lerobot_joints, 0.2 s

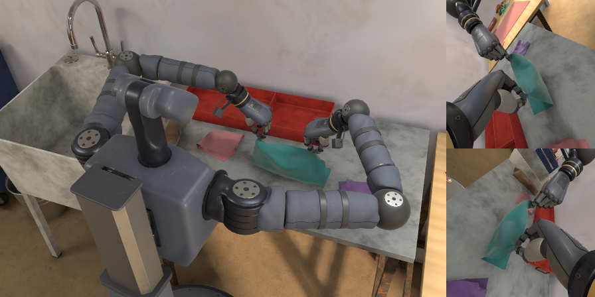R joints 81 66 -75 102 115 -71 -62, 495 -255 134, 16 0 -99, -3 100 -1, 0, tips 14 42 123, 17 55 124, 7 45 63, -10 43 56, -22 42 51. L joints 101 23 -99 101 98 -45 -14, 488 -66 134, 17 0 -99, -3 100 0, 0, tips 15 -41 123, 17 -54 125, 7 -45 63, -10 -43 56, -22 -42 51. Torso joints 607. Base. Camera -539 -555 1141, 62 38 -68, 48 -88 -6
{"right_j1.pos": 81.1, "right_j2.pos": 66.4, "right_j3.pos": -74.7, "right_j4.pos": 102.5, "right_j5.pos": 114.5, "right_j6.pos": -70.8, "right_j7.pos": -62.1, "right_grip.pos": 0, "right_thumb_x.pos": 14.4, "right_thumb_y.pos": 41.5, "right_thumb_z.pos": 122.8, "right_index_x.pos": 17.5, "right_index_y.pos": 54.9, "right_index_z.pos": 124.3, "right_middle_x.pos": 6.8, "right_middle_y.pos": 45.0, "right_middle_z.pos": 63.0, "right_ring_x.pos": -10.4, "right_ring_y.pos": 42.6, "right_ring_z.pos": 55.9, "right_little_x.pos": -21.9, "right_little_y.pos": 41.7, "right_little_z.pos": 51.1, "left_j1.pos": 100.8, "left_j2.pos": 22.7, "left_j3.pos": -99.3, "left_j4.pos": 101.0, "left_j5.pos": 97.6, "left_j6.pos": -45.1, "left_j7.pos": -13.7, "left_grip.pos": 0, "left_thumb_x.pos": 14.7, "left_thumb_y.pos": -41.4, "left_thumb_z.pos": 123.1, "left_index_x.pos": 16.6, "left_index_y.pos": -54.4, "left_index_z.pos": 125.0, "left_middle_x.pos": 6.6, "left_middle_y.pos": -44.6, "left_middle_z.pos": 63.2, "left_ring_x.pos": -9.7, "left_ring_y.pos": -43.0, "left_ring_z.pos": 55.8, "left_little_x.pos": -22.0, "left_little_y.pos": -42.0, "left_little_z.pos": 51.0, "t1.pos": 606.5, "forward.pos": 0.0, "left.pos": 0.0, "turn_left.pos": 0.0}

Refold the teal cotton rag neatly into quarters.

{"right_j1.pos": 80.1, "right_j2.pos": 65.1, "right_j3.pos": -75.8, "right_j4.pos": 100.6, "right_j5.pos": 115.2, "right_j6.pos": -72.2, "right_j7.pos": -62.5, "right_grip.pos": 0, "right_thumb_x.pos": 17.1, "right_thumb_y.pos": 56.3, "right_thumb_z.pos": 116.9, "right_index_x.pos": 19.8, "right_index_y.pos": 39.0, "right_index_z.pos": 117.4, "right_middle_x.pos": 6.7, "right_middle_y.pos": 45.0, "right_middle_z.pos": 63.0, "right_ring_x.pos": -10.7, "right_ring_y.pos": 42.9, "right_ring_z.pos": 55.7, "right_little_x.pos": -21.5, "right_little_y.pos": 41.7, "right_little_z.pos": 51.2, "left_j1.pos": 98.7, "left_j2.pos": 22.7, "left_j3.pos": -99.4, "left_j4.pos": 100.3, "left_j5.pos": 99.3, "left_j6.pos": -45.0, "left_j7.pos": -14.3, "left_grip.pos": 0, "left_thumb_x.pos": 17.8, "left_thumb_y.pos": -57.4, "left_thumb_z.pos": 116.6, "left_index_x.pos": 19.7, "left_index_y.pos": -37.5, "left_index_z.pos": 117.7, "left_middle_x.pos": 6.6, "left_middle_y.pos": -44.6, "left_middle_z.pos": 63.0, "left_ring_x.pos": -9.8, "left_ring_y.pos": -43.2, "left_ring_z.pos": 55.6, "left_little_x.pos": -21.5, "left_little_y.pos": -41.3, "left_little_z.pos": 51.2, "t1.pos": 607.5, "forward.pos": -0.1, "left.pos": 0.0, "turn_left.pos": 0.0}
